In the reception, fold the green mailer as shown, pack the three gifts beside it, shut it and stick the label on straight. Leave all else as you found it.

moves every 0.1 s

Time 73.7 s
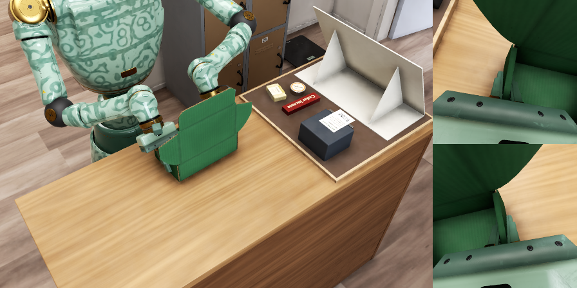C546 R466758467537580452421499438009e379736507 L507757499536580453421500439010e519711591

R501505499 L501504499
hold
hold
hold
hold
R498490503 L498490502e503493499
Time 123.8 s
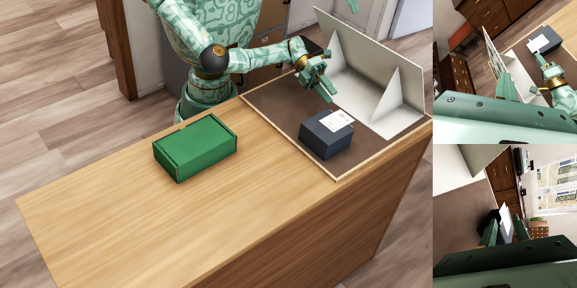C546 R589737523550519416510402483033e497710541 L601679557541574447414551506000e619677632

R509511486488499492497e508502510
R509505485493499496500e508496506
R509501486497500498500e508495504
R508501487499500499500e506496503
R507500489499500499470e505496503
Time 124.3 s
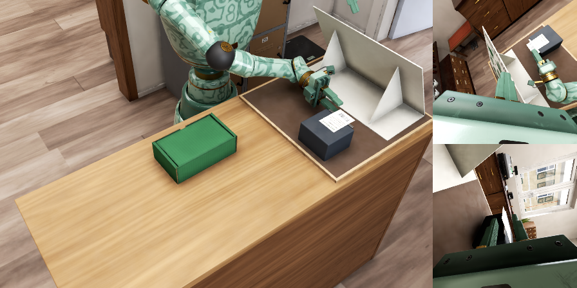C546 R594740516552504415502400497030e501710545 L601679557541574447414551506000e619677632

R503499493e503497502
hold
R500499498
hold
hold
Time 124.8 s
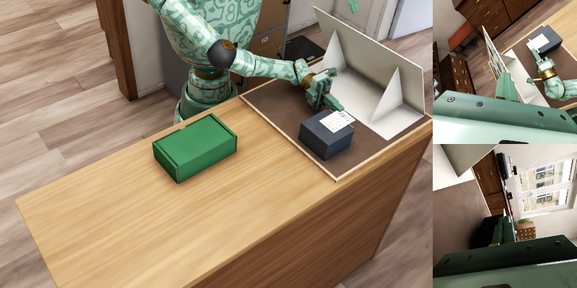C546 R595740514552503415502400497000e502709546 L601679557541574447414551506000e619677632

hold
hold
hold
hold
R499493501499500499500 L493502499502502500500
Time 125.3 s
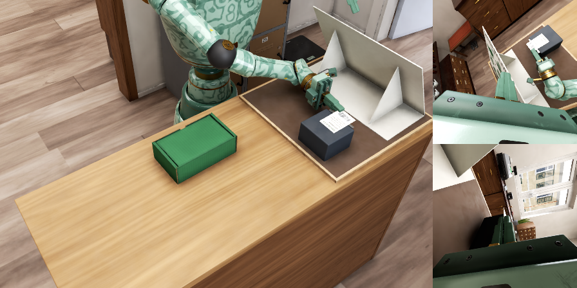C546 R595740514552503415502400497000e502709546 L601679557541574447414551506000e619677632

R498485503498500499500 L486504499505505500500
R495476507 L480505498507507500500
R491469511500499500500 L477505497508508500500e496485492
R483466516502494500500 L476506497508508500500e495484491
R474468518502487500500 L477506498508508501500
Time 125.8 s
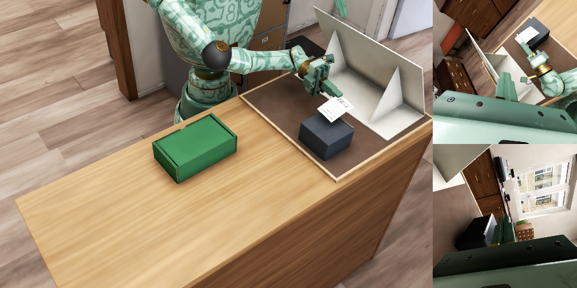C546 R591727519555503417501400497000e496705538 L591682555535580452416550523000e617671628

R465480515502479500500e452478456 L477506498509508501500
R460491513503473499500e442470456 L476506497509509500500
R457498512503471499500e436466462 L476506496508509500500
R457500513503470499500e435465471 L476507497508508501500
R457501513503469499500e434466479 L477507498508508501500
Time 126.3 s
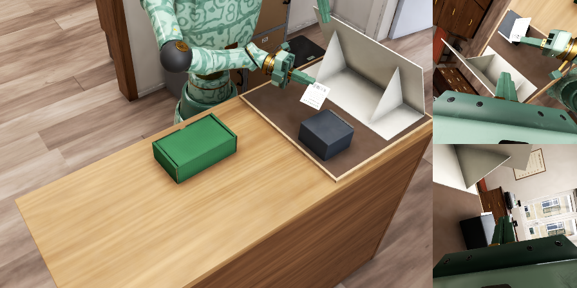C546 R570722526587506451503400493000e466690517 L578685553527588460421544543000e612667621

R457501513504469499500e435471488 L478506498508508500500
R460500512504471500500e440478496 L479505498508508500500e490488489
R462500512503473500500e445486501 L480505498507507500500e489488491
R465501511502475500500e452493505 L483504498506506500500
R468502509502477500500e464493506 L486504499505505501500
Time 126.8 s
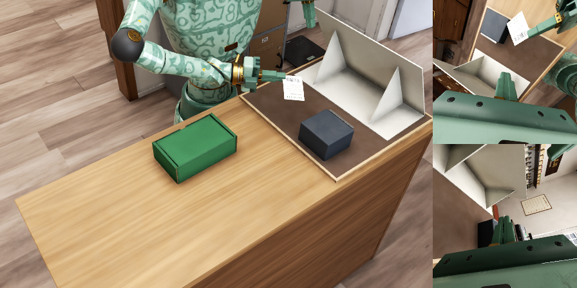C546 R549722532600506500506401489000e435680515 L567689552522593470428537559000e607663614

R469503508502478500500e475488505 L489503499504504501500
R466502510502476500500 L493502500502503500500
R461502512503472500500e492480502
R463503511503473501500e493488502 L500499500500500500500
R470504509502478501500e497495501 L500499500
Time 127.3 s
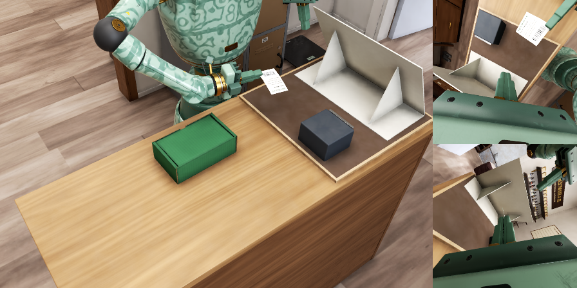C546 R530722537590504543510401487000e426673517 L564690552521594472431534564000e605663612

R481503506501487501500e498499501
R492502503500494501500
hold
hold
hold
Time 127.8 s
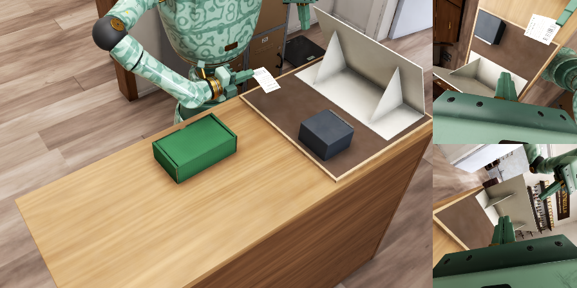C546 R525723539584504554513402488000e426673517 L564690552520594473430534563000e605663612

B500497500
B501491500
B501482500
B502473500
B502465501
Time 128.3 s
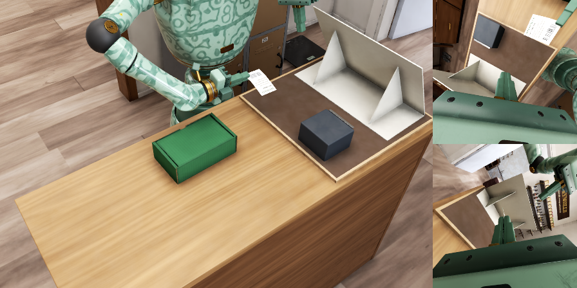C546 R520723534584505554513402488000e420673513 L559690547520594472430534563000e599663607

B503459501
B503453501
B504448501
B504446501
B504444500
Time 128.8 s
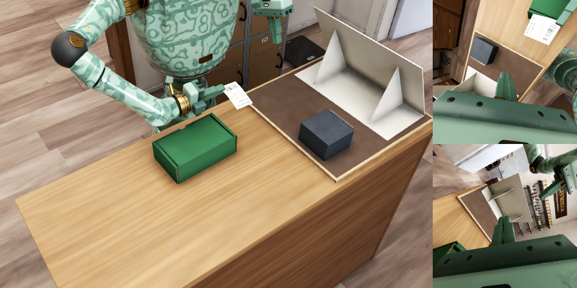C546 R503723520584504554513402488000e401673496 L541689533521594472430534563000e580663591

B504443500
B504444501
B504447501
B503451501
B503455500
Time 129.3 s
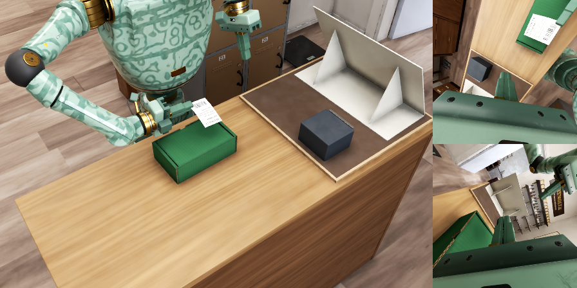C546 R478723499584504554513402488000e378673477 L516690512521594473430534563000e557663573

B502461500
B502468500
B502476501
B501485500
hold
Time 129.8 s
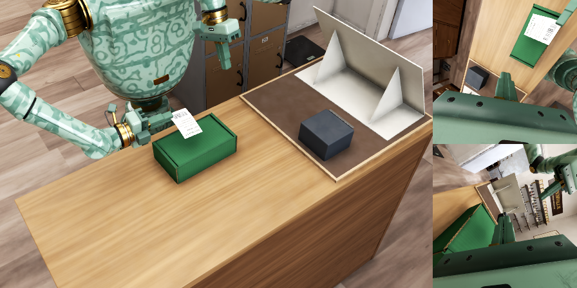C546 R465723489584504554513402488000e366673467 L504690502521594473430534563000e545663563

hold
hold
hold
hold
hold
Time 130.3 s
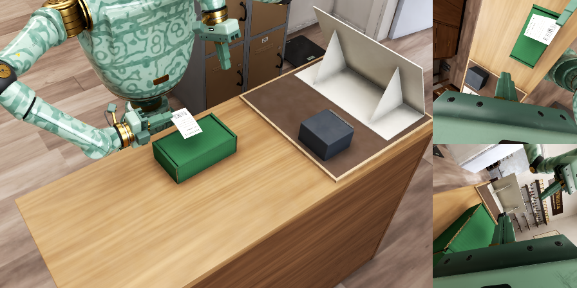C546 R466723489584504554513402488000e366673467 L504690502521594473430534563000e545663563

hold
R501506501e499506500 L495507496501501501500
R502514502e500516500 L488517489503502502500
R503520501500501500500e504517499 L479531479506504503500
R503522501 L472541473508506504500
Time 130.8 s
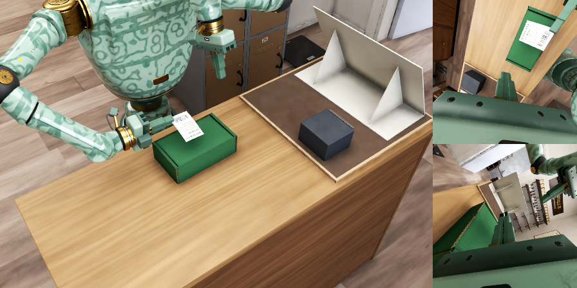C546 R466728489584504554513402488000e367678467 L499697497517596477431529567000e540668557

R504523502500501500500 L469547470509507505500
R504523502 L468548469509507506500e461542473
R503520502500501500500 L468547470508507506500e456540475
R502516502 L469545472508506505500e454535480
R501509502 L475535478506505504500
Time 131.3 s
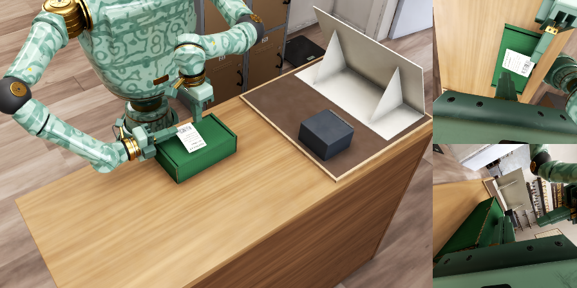C546 R468740490585504553513402488000e372685466 L483722481506600493438509578000e519688543

L483523485503504502500
L492511493501502501500
hold
hold
R500500500
